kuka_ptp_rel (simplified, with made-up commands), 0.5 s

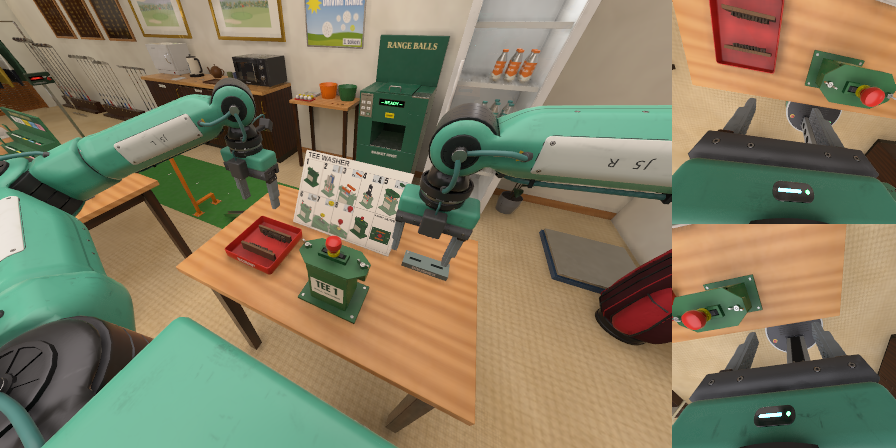R joints 116 18 -97 110 -67 83 -91, 449 18 323, 1 0 -100, 0 -100 0, 80. L joints 99 76 -78 119 -78 106 -134, 450 399 322, 0 0 -100, 1 -100 0, 80. Torso joints 642. Base. Head 26 42. Camera 130 39 640, 67 32 -67, 44 -90 0

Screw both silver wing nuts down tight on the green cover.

END
